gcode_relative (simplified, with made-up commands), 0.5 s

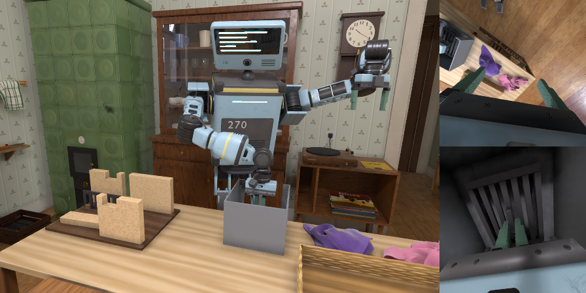R 493 -24 81, 5 -3 -100, -38 -92 1, 11. L 438 397 475, 0 0 -100, 0 100 0, 110. Base. Camera 1394 -277 543, -97 10 -22, 10 99 2

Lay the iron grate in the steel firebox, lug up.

T1 G91 G1 X-0.7 Y0.5 Z-19.1 A1.3 B3.2 C0.0 S0.0
